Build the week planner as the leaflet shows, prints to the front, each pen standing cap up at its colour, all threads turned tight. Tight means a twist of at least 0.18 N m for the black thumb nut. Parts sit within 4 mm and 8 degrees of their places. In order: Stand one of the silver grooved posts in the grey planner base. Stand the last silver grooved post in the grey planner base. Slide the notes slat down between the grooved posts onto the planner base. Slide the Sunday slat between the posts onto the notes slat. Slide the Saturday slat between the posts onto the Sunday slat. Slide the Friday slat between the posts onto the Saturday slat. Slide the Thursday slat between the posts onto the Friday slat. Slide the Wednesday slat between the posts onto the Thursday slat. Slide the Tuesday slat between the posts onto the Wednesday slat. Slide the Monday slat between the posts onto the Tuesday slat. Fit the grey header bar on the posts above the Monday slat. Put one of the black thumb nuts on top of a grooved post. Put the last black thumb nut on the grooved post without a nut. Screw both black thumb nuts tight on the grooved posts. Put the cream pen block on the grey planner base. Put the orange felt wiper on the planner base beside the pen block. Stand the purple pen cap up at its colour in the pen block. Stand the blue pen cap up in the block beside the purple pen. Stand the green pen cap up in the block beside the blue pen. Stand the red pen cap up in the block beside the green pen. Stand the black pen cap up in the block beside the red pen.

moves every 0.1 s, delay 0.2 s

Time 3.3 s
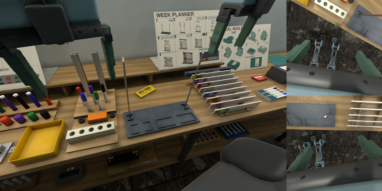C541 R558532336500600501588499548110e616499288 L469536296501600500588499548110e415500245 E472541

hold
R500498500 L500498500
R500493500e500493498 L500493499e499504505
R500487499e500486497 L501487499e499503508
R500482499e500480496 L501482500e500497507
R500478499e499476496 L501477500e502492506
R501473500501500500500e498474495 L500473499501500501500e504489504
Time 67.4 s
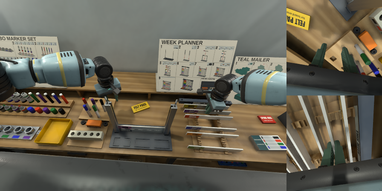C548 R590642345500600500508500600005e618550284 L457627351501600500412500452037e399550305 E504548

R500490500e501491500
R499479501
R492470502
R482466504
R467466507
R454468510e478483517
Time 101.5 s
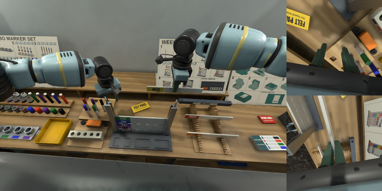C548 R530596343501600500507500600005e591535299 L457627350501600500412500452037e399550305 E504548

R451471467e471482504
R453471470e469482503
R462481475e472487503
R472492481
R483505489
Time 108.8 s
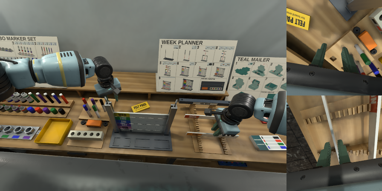C548 R588640314501600501508499600018e635553263 L457627350501600500412500452037e399550305 E504548

R500520501e496505507
R500521501e496507507
R500516500
R500509500
hold
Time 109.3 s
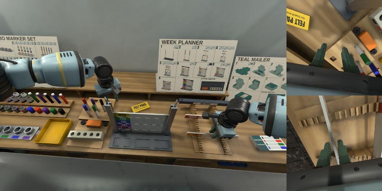C548 R588648313501600501508499600018e633555265 L457627350501600500412500452037e398550305 E504548

hold
R500500500499500500482
hold
hold
hold
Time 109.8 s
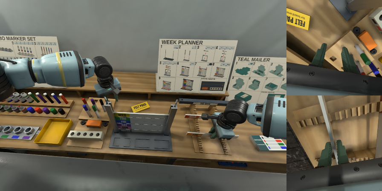C548 R588649314501600500508500600006e633556265 L457627350501600500412500452037e398550305 E504548

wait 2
R499490500
R499478500
R495464498
R488455496
R474453491500500500500
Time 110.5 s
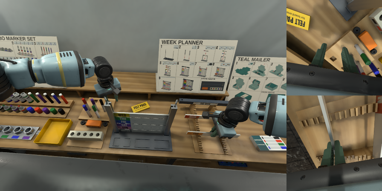C548 R587642313500600500508500600005e634553263 L457626350501600500412500452037e398550305 E504548

R460456487e494483511
R450462484e486483522
R446467483e480485529
R444468485e474485534
R443468489e468483537
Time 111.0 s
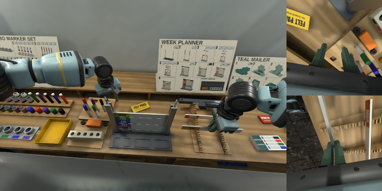C548 R568619307501600501508499600005e630544271 L457627350501600500412500452037e399550305 E504548

R442466494e461481538
R442466499500499500500e456480537
R443466505e451480534
R444466510e450480529
R445466516e450480523
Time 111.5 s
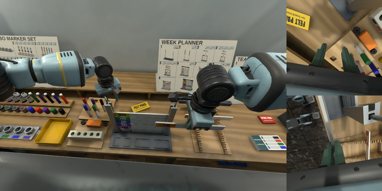C548 R537601304501600501507499600005e607534291 L457627350501600500412500452037e399550305 E504548

R447467520500499501500e450482519
R450468525e451485515
R454471527e453489511
R463478525e460493507
R473491520e470497504
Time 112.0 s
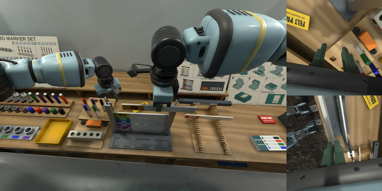C548 R508583314501600500506500600005e580524300 L457627350500600500412500452037e398550305 E504548

R485507513
R492515507
R498518502500500500500
R500514501
R500511500
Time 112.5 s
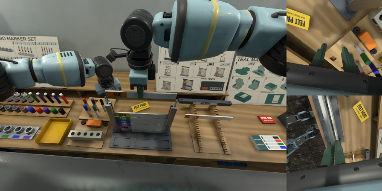C548 R497583322501600500506500600005e571527303 L457627351501600500412500452037e399550305 E504548

R500511500
R500512500
R500511500
R500506500
R500502500
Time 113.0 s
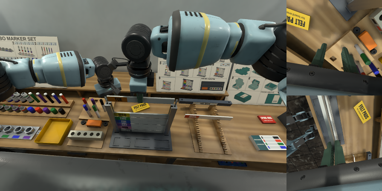C548 R497590323501600500506500600005e571530304 L457627351501600500412500452037e399550305 E504548

hold
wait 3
R501500500
R501501500
R500504500
R500505500
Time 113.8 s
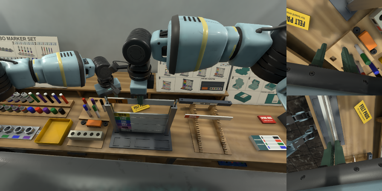C548 R498591323501600500506500600005e571531304 L457627351501600500412500452037e399550305 E504548

R500505500
R500504500
R500505500
R500504500
hold
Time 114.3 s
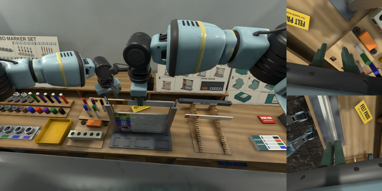C548 R497594323501600500506500600005e571532304 L457627351501600500412500452037e399550305 E504548

hold
R500502500
R500512500
R500523500
R500526500
R499522499
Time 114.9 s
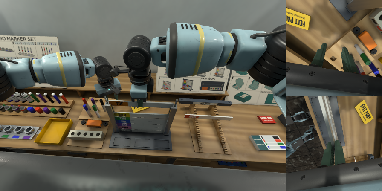C548 R498598323501600500506500600005e571536305 L457627351501600500412500452037e399550305 E504548

R499517499
R500513500
hold
R500502500
hold
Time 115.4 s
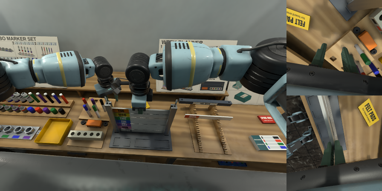C548 R497608323501600500506500600005e570541305 L457627351501600500412500452037e399550305 E504548

hold
R500501500500500500513
hold
hold
hold
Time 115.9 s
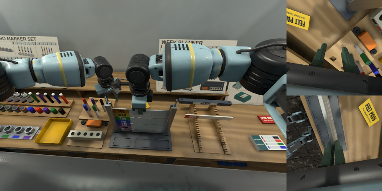C548 R497608323501600500506500600016e570541305 L457627351501600500412500452037e399550305 E504548

R500498500
R500489500
R501479500
R505474503
R512477507
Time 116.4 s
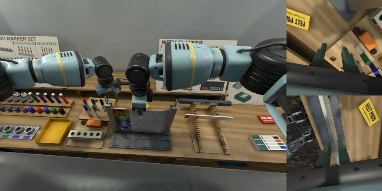C548 R497605323501600500506499600018e571538305 L457627351501600500412500452037e399550305 E504548

R526489513
R538502520e530499495
R549511526e536504493
R555513529e538508490
R558514529e537510488
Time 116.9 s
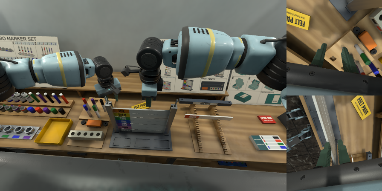C548 R511599329501600500506500600018e584536302 L457627350501600500412500452037e398550305 E504548

R559515528500501500500e534509487
R560517524e534510486
R562515519e534509484
R563515510e536509480
R565515502e537507476
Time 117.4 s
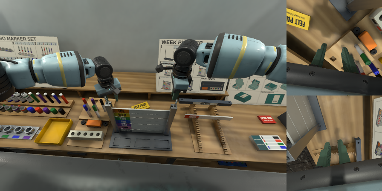C548 R543607343500600500507500600018e603542295 L457627350501600500412500452037e398550305 E504548

R565516493e538507471
R562516487e537507468
R554521484500501500500e531508470
R546529484
R531536489
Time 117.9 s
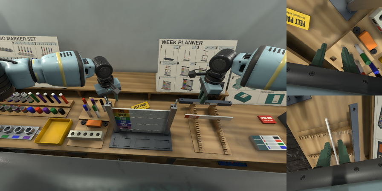C548 R577616341500600500507500600018e623546279 L457627351501600500412501452037e398550305 E504548

R518539494
R508532497
R502520499
R499509500
hold
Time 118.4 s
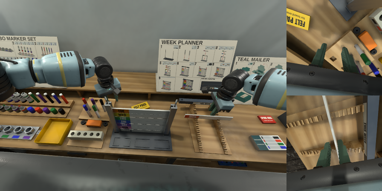C548 R589633337500600500508500600018e626554275 L457627350501600500412500452037e399550305 E504548

hold
hold
R501510501
R501520501501500500500
R501521500e496506504
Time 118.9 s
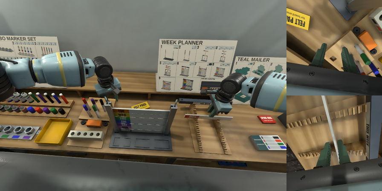C548 R589636337500600500508500600018e626555276 L457627351501600500412500452037e399550305 E504548

R500516501
R499508501
hold
R500500500
R501500500500500500482
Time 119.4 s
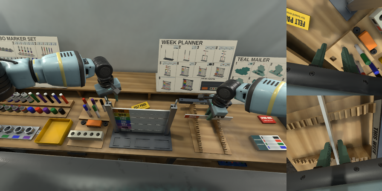C548 R589644337500600501508499600018e624557277 L457627351501600500412500452037e399550305 E504548

hold
hold
hold
hold
hold
R500490500
